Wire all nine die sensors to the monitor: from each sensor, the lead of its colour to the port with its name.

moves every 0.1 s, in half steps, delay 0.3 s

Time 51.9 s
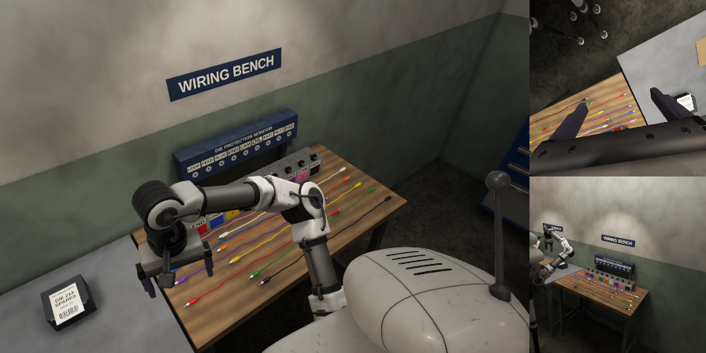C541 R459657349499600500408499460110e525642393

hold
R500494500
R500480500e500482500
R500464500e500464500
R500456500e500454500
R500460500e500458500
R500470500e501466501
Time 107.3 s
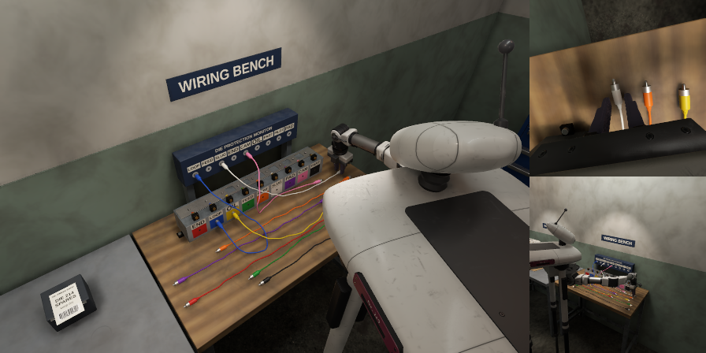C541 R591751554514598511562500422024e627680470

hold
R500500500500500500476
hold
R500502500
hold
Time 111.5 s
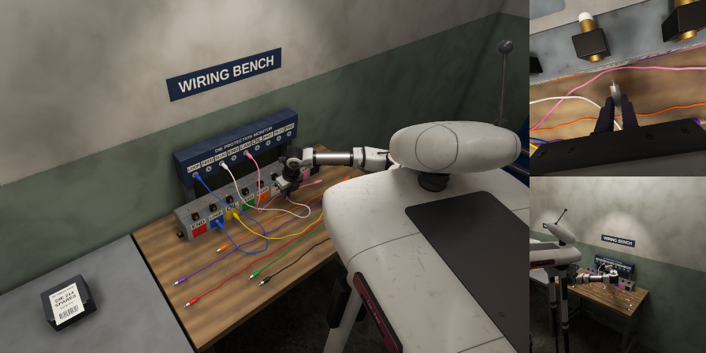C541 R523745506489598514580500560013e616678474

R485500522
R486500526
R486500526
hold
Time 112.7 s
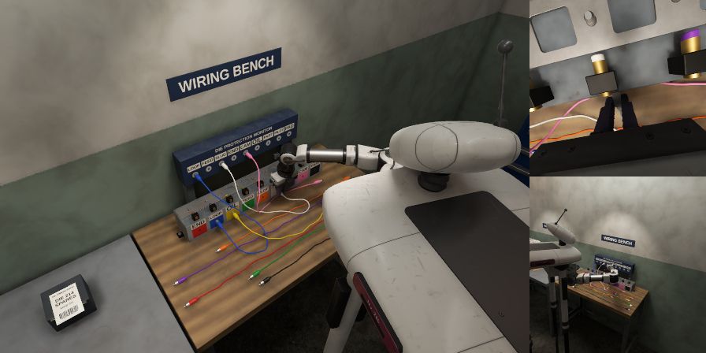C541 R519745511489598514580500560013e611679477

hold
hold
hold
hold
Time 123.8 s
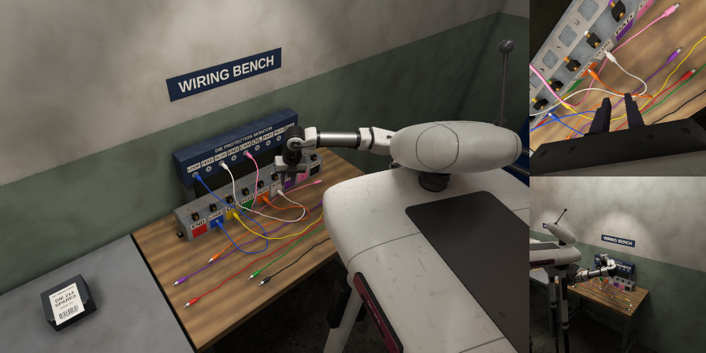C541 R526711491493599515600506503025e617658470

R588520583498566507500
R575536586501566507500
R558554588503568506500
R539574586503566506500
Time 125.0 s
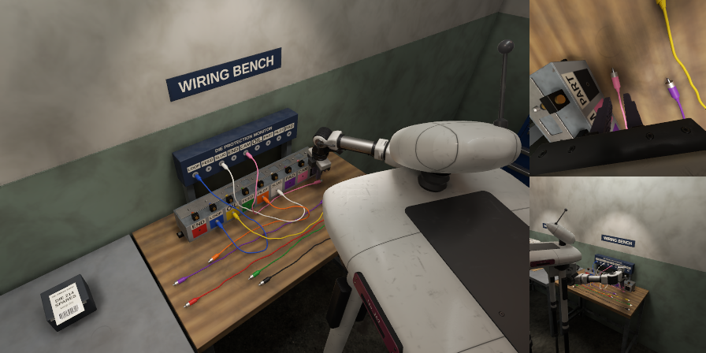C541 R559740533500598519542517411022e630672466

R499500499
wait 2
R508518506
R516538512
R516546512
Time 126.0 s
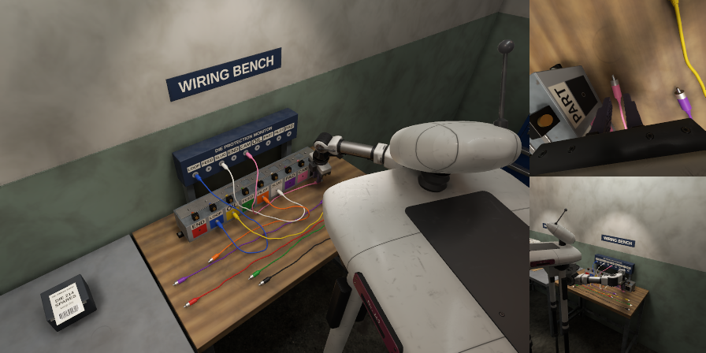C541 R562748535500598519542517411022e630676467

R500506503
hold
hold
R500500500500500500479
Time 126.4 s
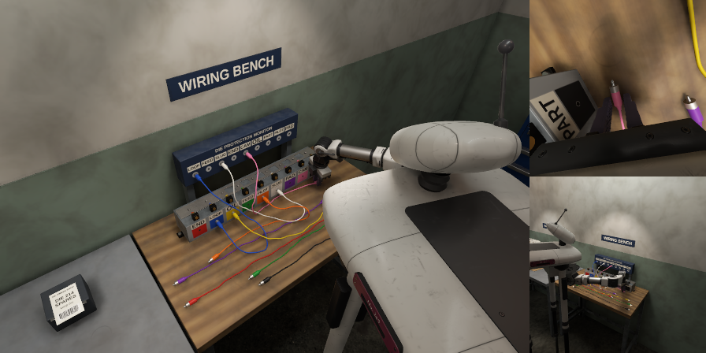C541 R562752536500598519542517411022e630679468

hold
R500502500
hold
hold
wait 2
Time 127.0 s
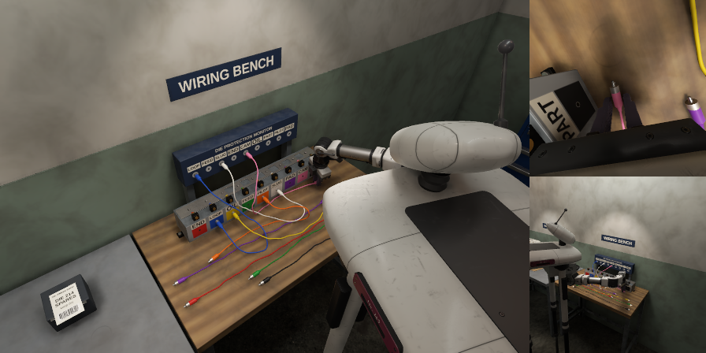C541 R562753537500598519542517411015e629679468

hold
R500482497
R500464492500496500500
R502454487499476499500
R502458485497454497500
R501468483496438496500
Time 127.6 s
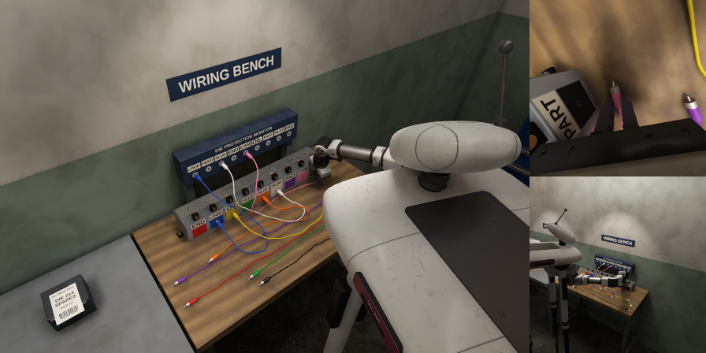C541 R562750536500598519543517411014e630677467

R501476480494432497500
R503480479496432496500
R503484476496432496500
R504488475496430493500
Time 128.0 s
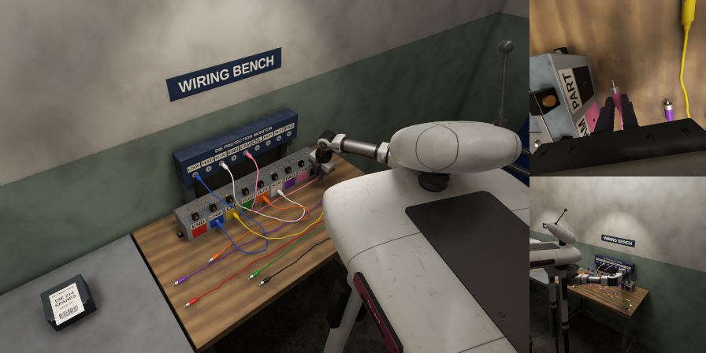C541 R563743533497599516570514430014e632675465

R506492473497430494500
R504496472499430493500
R504500469500432494500
R503502470500432494500
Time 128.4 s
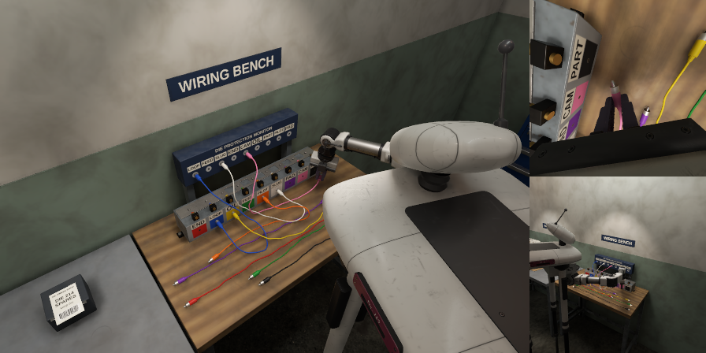C541 R563740528494599511595509472014e635674463

R503504470500432494500
R503506470502430493500
R501508472502434493500
R490514482502452496500
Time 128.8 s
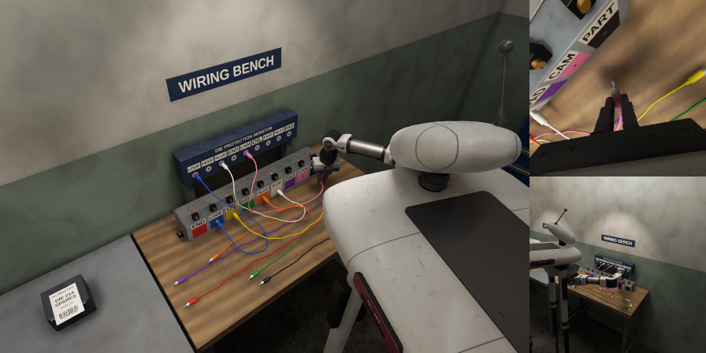C541 R564740522494599508598505520014e638674461

R476520497501472499500
R474518507501488499500
R482512510
hold
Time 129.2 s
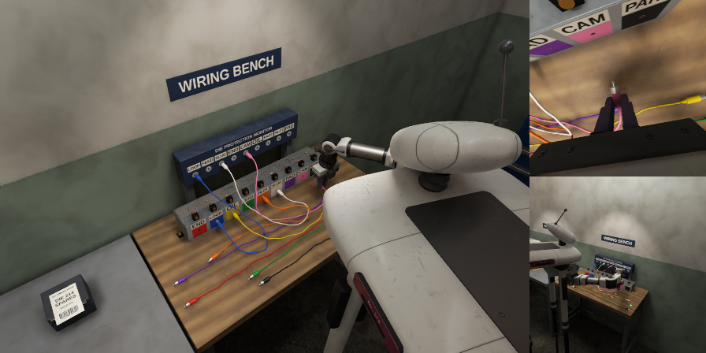C541 R563742517495600507582501557014e639675460

hold
hold
R488502522
R472504541
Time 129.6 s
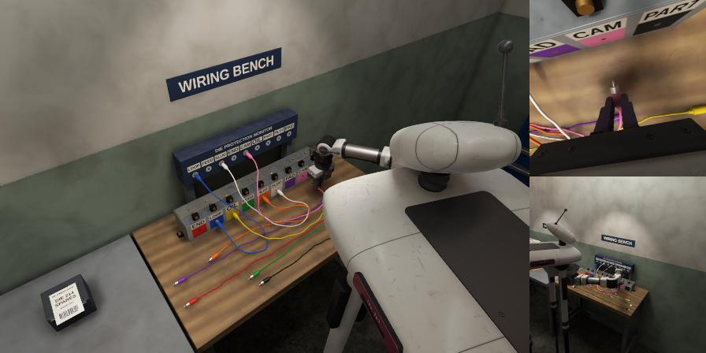C541 R560744519495600507580500559014e636676463

R465506551
R465504548500498500500
R474502537
R482500525
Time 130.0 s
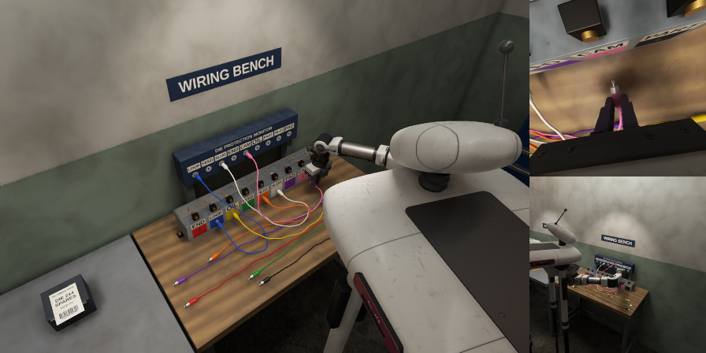C541 R556745524495600507580500559014e632677466

R486500518
R486500518
R485500522
R483500526
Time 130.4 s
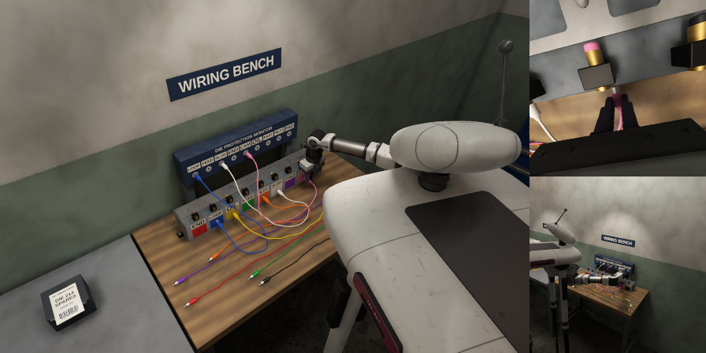C541 R551745531495600507580500560014e625678470

R485500525
hold
R494502514
R498502504
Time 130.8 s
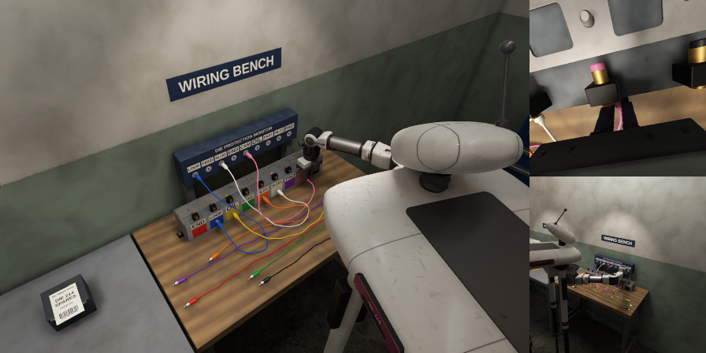C541 R550745533496600504580501560014e620679473

R500502503
hold
hold
R500500500500500500500
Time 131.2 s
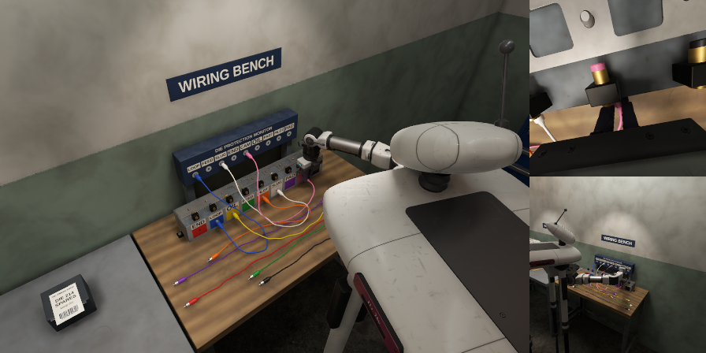C541 R550745533496600505580500560014e621678473

hold
hold
hold
R500500500500500500511
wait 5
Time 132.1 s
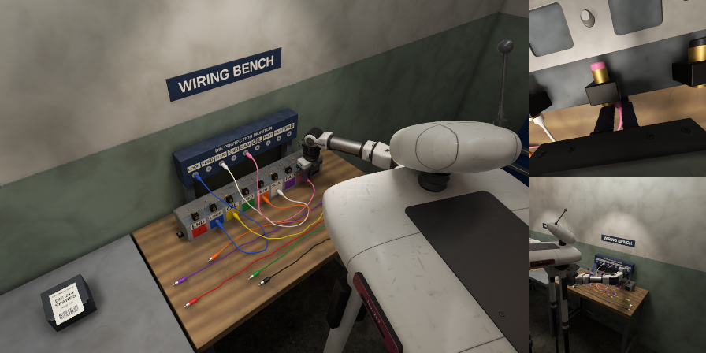C541 R550745533495600506580500560014e621678472

hold
R506486495501500501500
R512468486501502501500
R527446465501514501500
R543430443503528500500
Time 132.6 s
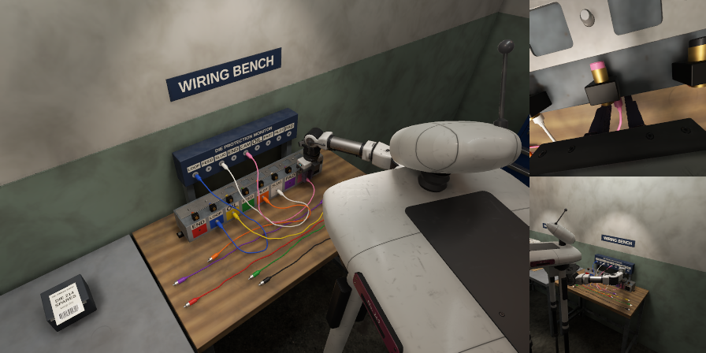C541 R550745533495600506580500560025e621678472

R555434429503546500500
R558448427503562500500
R559464428501570501500
R563472430501572501500
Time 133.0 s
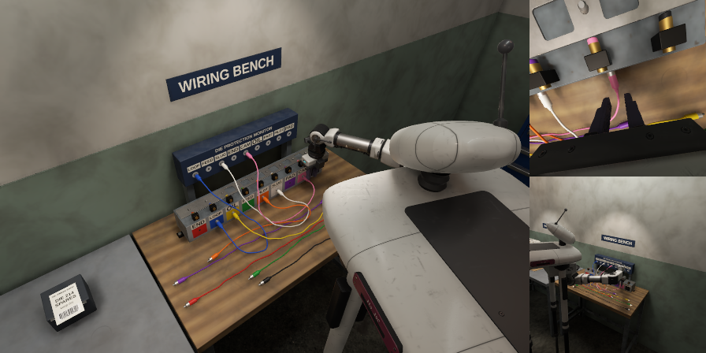C541 R555735526495600508585500552025e629672467

R575482446503572500500
R585492469504572499500
R588506505503572497500
R583518536501572499500
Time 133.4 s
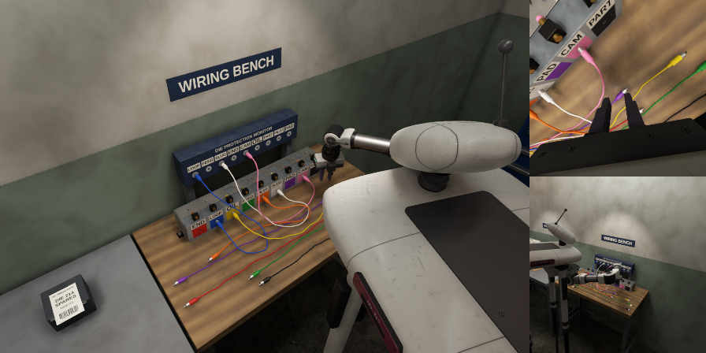C541 R567727512499599512600500508025e642663454

R575528556501572499500
R567538563503570497500e493518517
R558552558503554497500
R547564549503536497500
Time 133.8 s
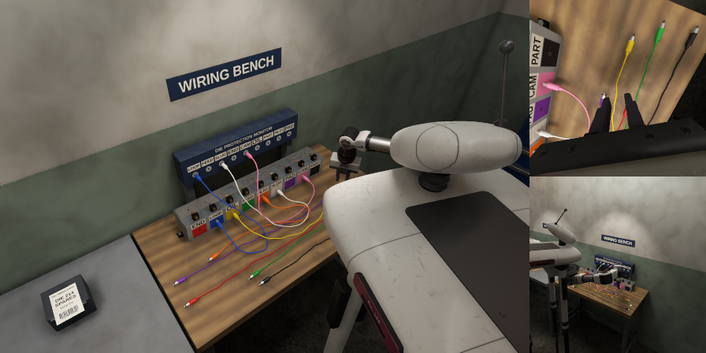C541 R584727511506599513591500458025e649659445

R531556531501518499500
R513534515501506499500
R504514504
hold
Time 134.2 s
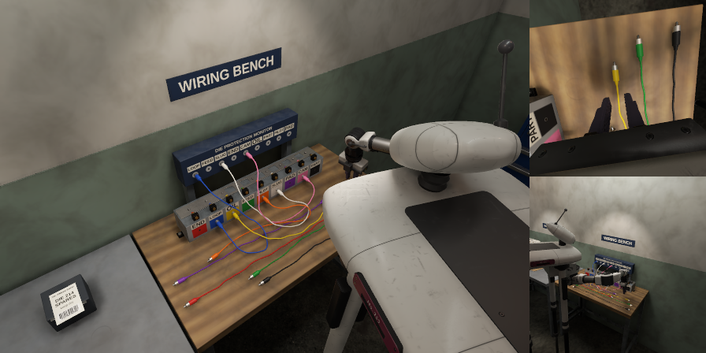C541 R598739523513599511566500425025e648665449

hold
hold
hold
hold
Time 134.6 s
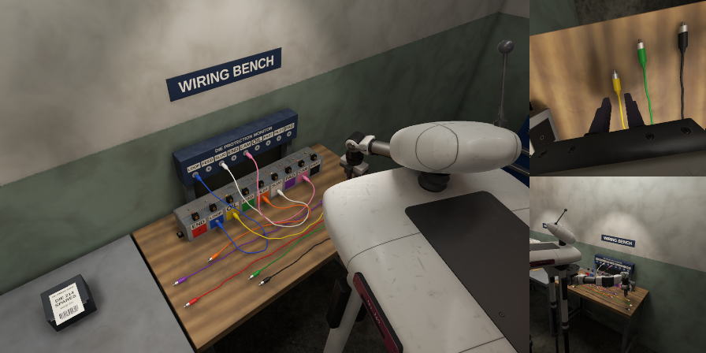C541 R599742524513598511565500424025e648666450

R499500501
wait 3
R508518506500506500500
R516538512500512500500
R516546512500510500500
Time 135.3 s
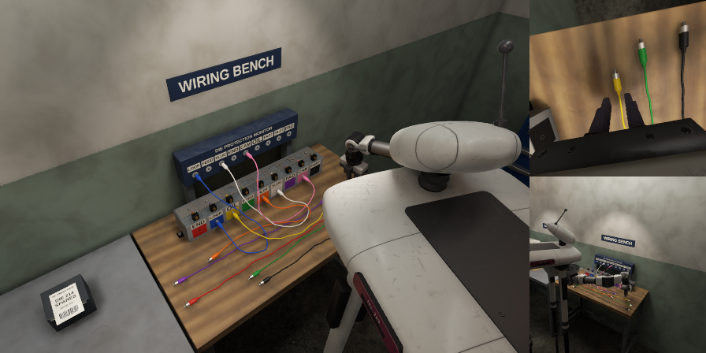C541 R599742525513598512565500424025e647666450

R511540509500506500500
R507530505
R506522503
R501512501
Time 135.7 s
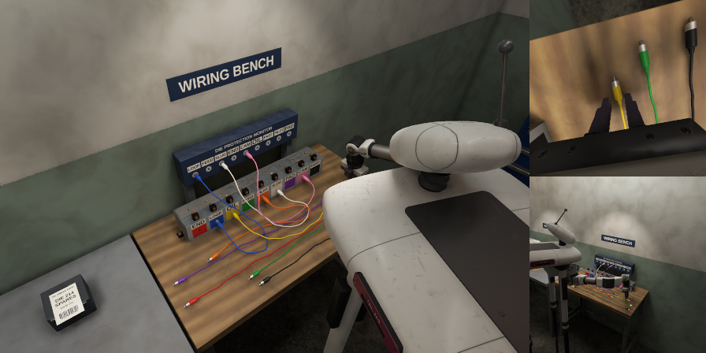C541 R601749527514598511561500420025e647670451

R499506501500500500476
R500504500
hold
hold
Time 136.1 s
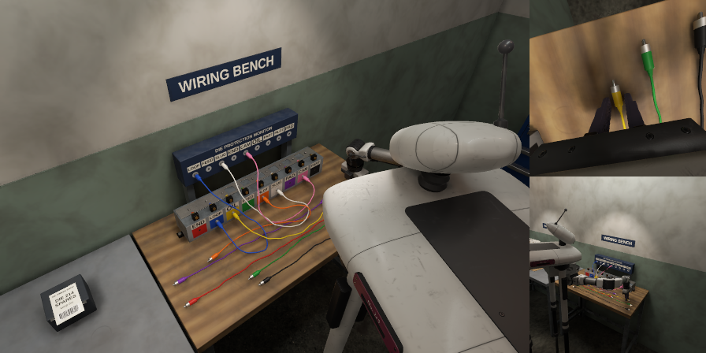C541 R602753527514598511560500420025e647672452

hold
hold
hold
hold
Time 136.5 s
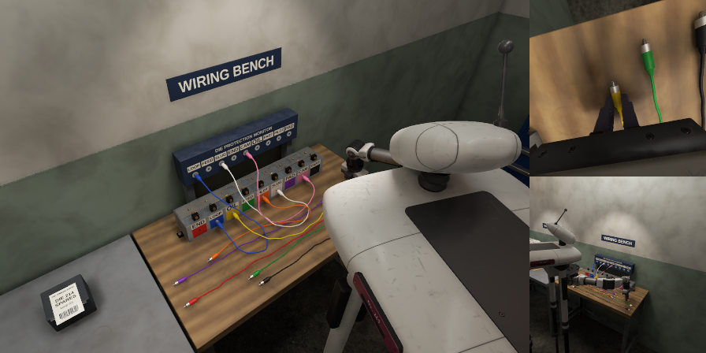C541 R602753527514598511560500420014e647672452

hold
R497480500
R493456498500498500500
R478422493500488500500
R461398489500474500500
R433392485500456500500
R409404482499440501500
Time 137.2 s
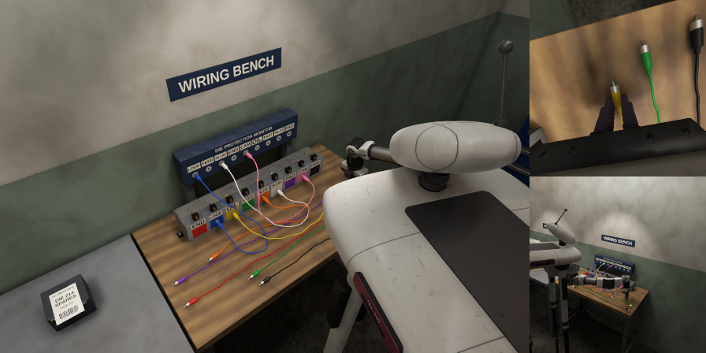C541 R602749527514598511560500420014e647670451

R389422481499432501500
R379434479500430500500
R372444478500430500500
R369450478500432500500
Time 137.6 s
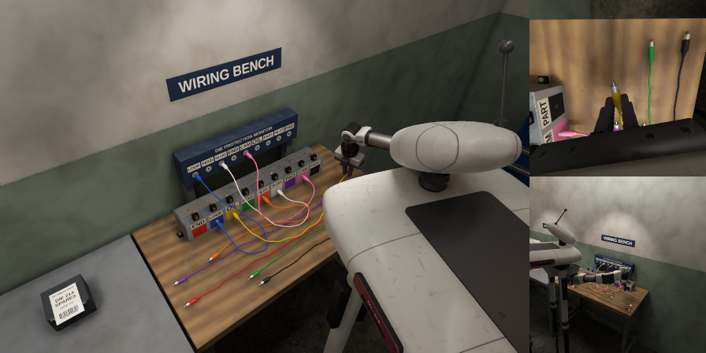C541 R589728524510598514581500441014e644660451

R369454478500432500500
R369458478500432500500
R369458480499432501500
R366460483500432503500
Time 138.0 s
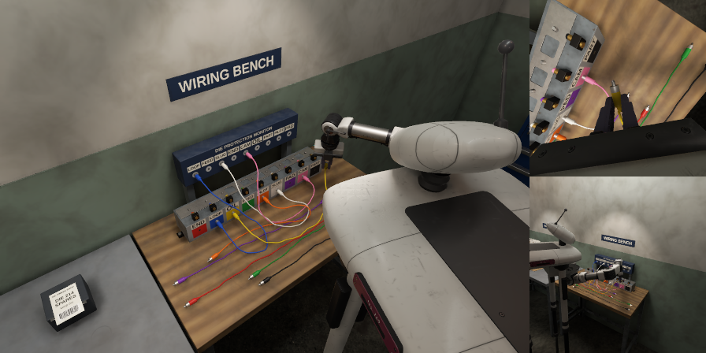C541 R563716520503598517599500487014e635656458

R366464489500436503500
R368470497501446501500
R383480511500466500500
R405490521500484500500
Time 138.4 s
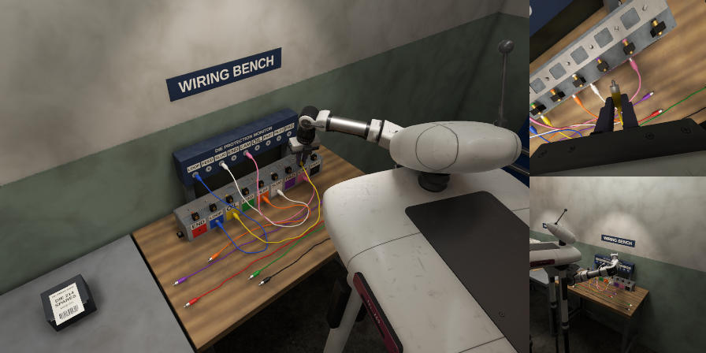C541 R535707516494599516594500535014e620655467

R441498521
R472502517
R492502510
hold
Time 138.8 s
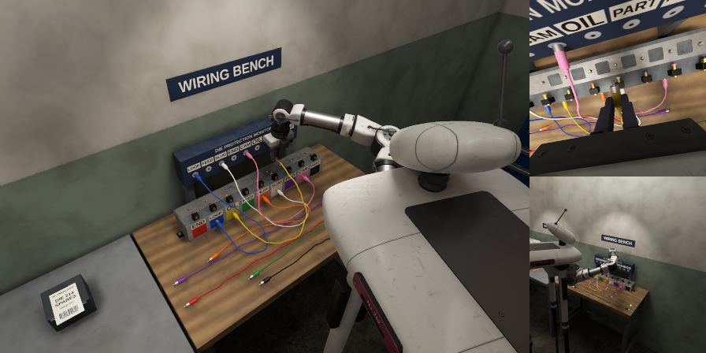C541 R511703517490599513580500559014e600656475

hold
hold
R489502515
R479504530
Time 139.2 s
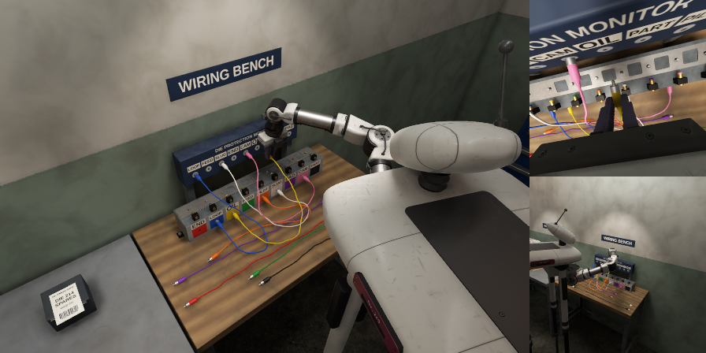C541 R507703519490599514580500559014e596656476

R474504537
R476502533503500500500
R480500526
R483500520
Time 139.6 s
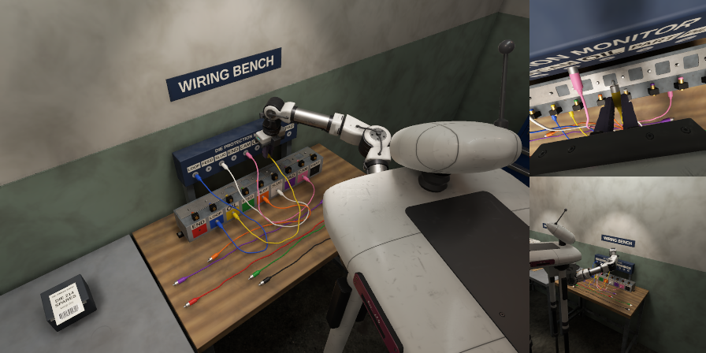C541 R505703523490599513580500559014e592657477

R486500521
R486500521
R486500521500500500500
R486500523
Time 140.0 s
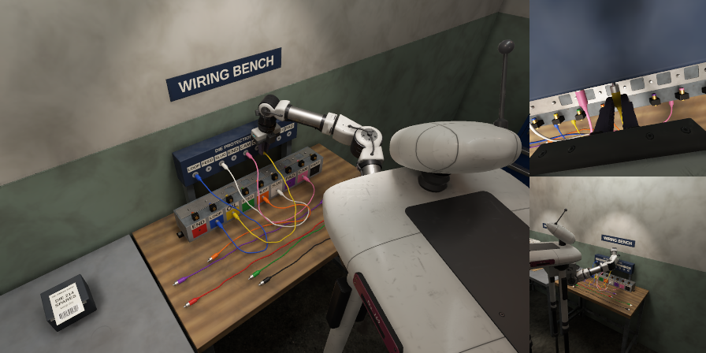C541 R501703529489598514580500559014e586658477

R488500522
R489500518
R495500510
R501500501
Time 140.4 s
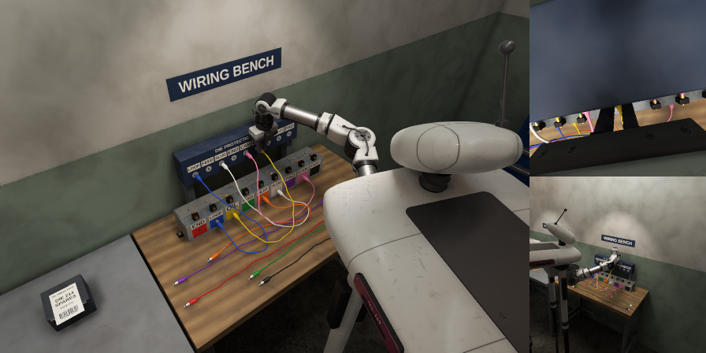C541 R499703531491599512580500560014e581659478

R503500500
hold
hold
R501498501500500500511
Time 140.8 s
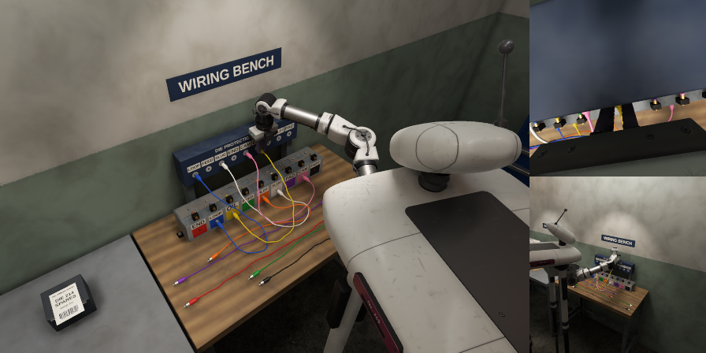C541 R499704531490599514580500560014e581659478

hold
hold
hold
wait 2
R500498497
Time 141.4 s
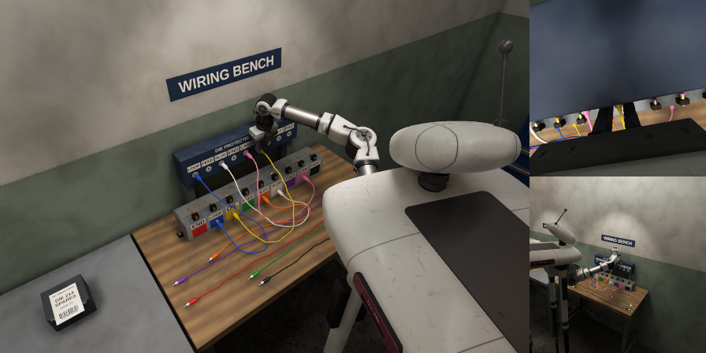C541 R499703531490598514580500560024e582659478

R503486489
R504472475
R499466439500496500500
R491470406500490500500e530480492
R479484381500478500500
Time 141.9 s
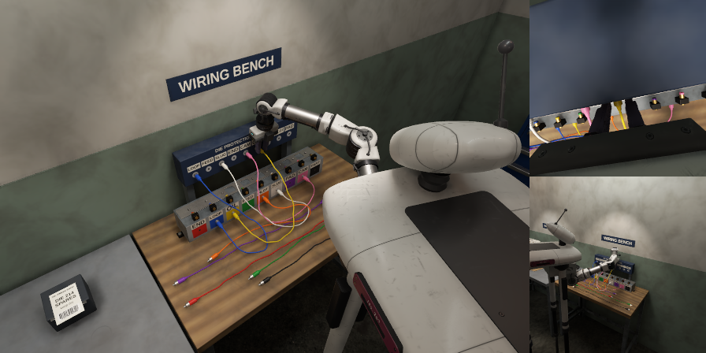C541 R499702530490598514580500560025e583658478

R473504374500468500500
R466520369500458500500
R464526371497452500500
R460530372497450500500
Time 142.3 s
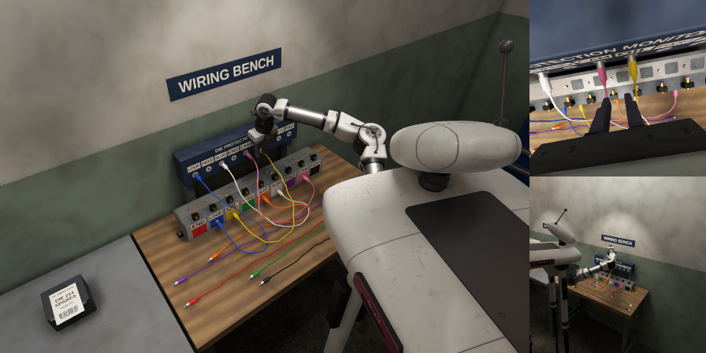C541 R497697513488598514576500565025e588654476

R457534375497450500500
R453536379500450500500
R448538383500450500500
R442538385499450501500
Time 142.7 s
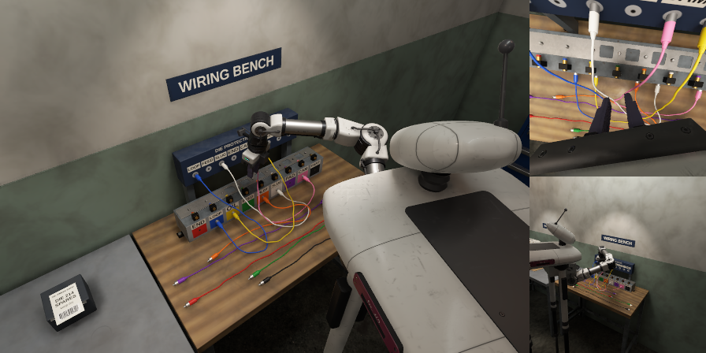C541 R490701487485598509551500586025e588655476

R437540388497450500500
R432540392499450499500
R426542397500450500500
R419542404499452501500
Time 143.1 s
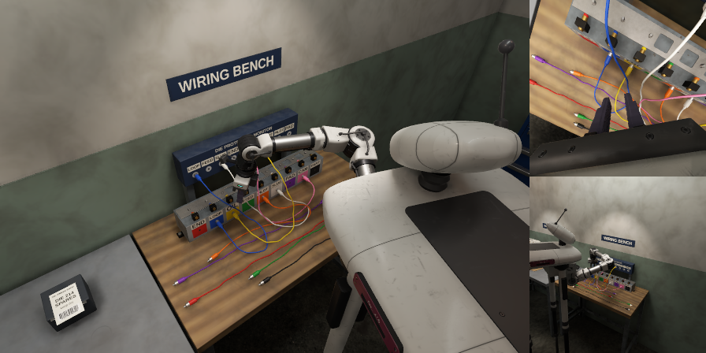C541 R479709462483598504518499598025e577658478

R414544408499452501500
R410548412500450500500
R410550415500452500500
R412556417499458501500
